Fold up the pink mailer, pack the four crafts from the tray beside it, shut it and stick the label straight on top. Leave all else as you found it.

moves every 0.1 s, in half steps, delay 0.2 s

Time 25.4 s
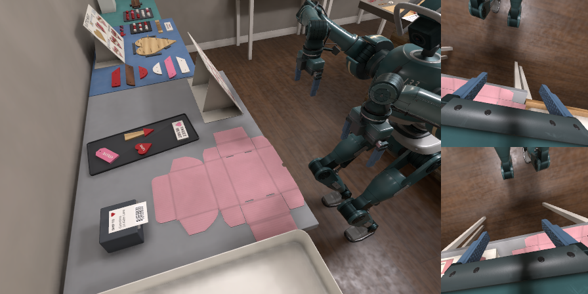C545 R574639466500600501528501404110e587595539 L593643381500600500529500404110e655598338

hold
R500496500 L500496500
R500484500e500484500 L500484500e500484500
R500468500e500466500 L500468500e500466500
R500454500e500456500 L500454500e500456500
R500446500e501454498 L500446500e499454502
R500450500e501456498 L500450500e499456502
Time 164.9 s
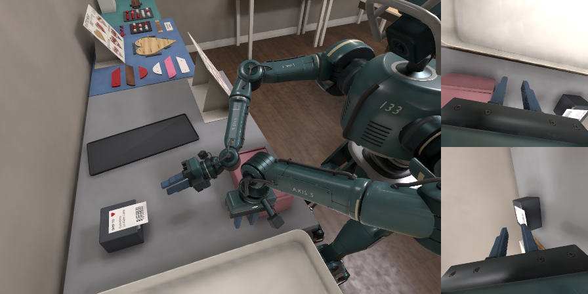C545 R447657358408524470523597507028e517609441 L506656330487599496405486472030e571577290

R485514489
hold
hold
hold
R481516488496500511496
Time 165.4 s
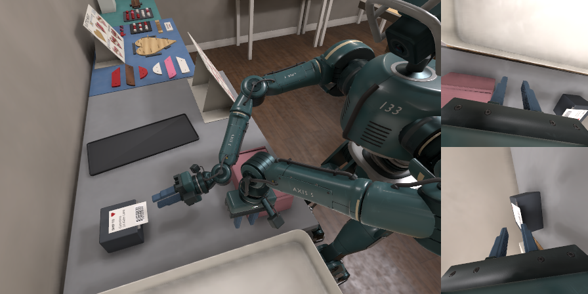C545 R441663353407521470520598506028e520617430 L506656330487599496405486472030e571577290

R465530477494500519495
R467530477495500515500
R469512484
R470504489
R472504489
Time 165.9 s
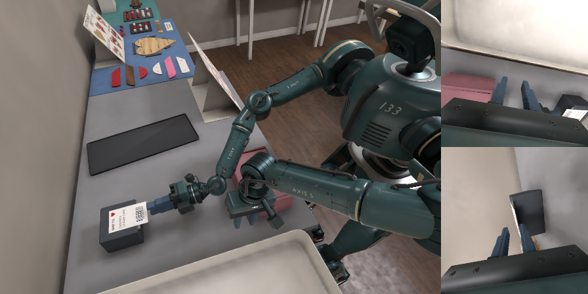C545 R434668349405511470510599503023e524626422 L506656330487599496405486472030e571578290

R483502495
R494500498499500502500
hold
R502502501500500500495
hold
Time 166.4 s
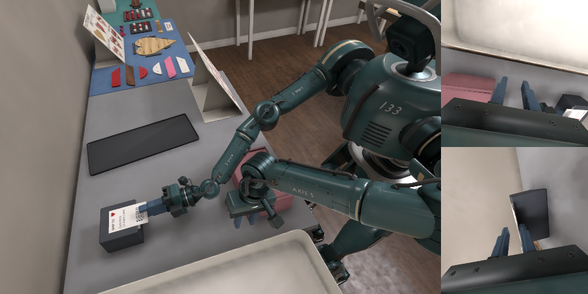C545 R429668348405510470510599503023e529631413 L506656330487599496405486472030e571578290

R499498502500500500495
hold
R500500500500500500496
hold
R501502498500500500497
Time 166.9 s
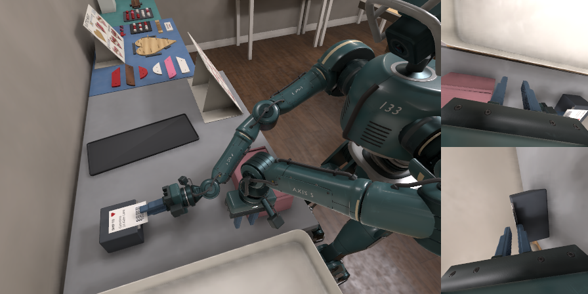C545 R430668348405510470510599503010e529631414 L506656330487599496405486472030e571578290

hold
R500500500500500500497
hold
hold
hold
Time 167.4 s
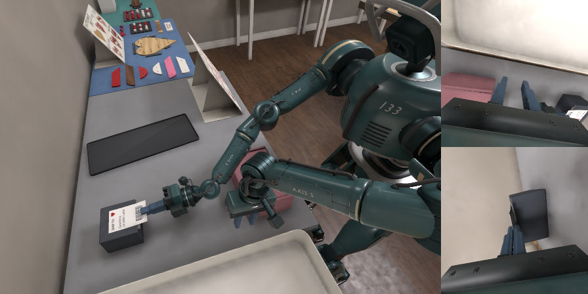C545 R430669348405510470510599503000e529631413 L506656330487599496405486472030e571578290

R510494503 L500500500500500500470
R519486506499500502500
R522470509498500506500
R523456507498500508500e477460535
R521442507498500508500
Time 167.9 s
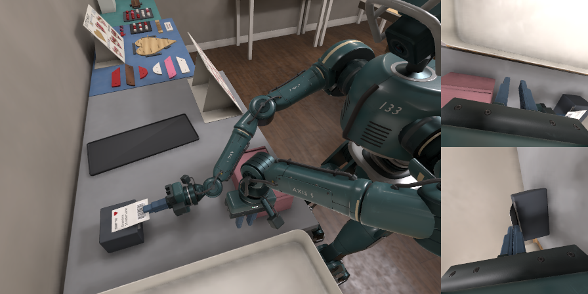C545 R432666349405509470509600502000e526628417 L506656330487599496405486472016e571578289

R521438507500500508500
R518438508498502508500
R517444505498500508500
R511462504
R506482502499500502500
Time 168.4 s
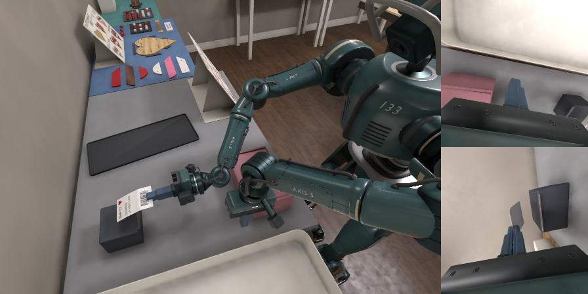C545 R438651350405502470502600500000e521618427 L506656330487599496405486472000e571577289

hold
hold
hold
B496498500
B486492500
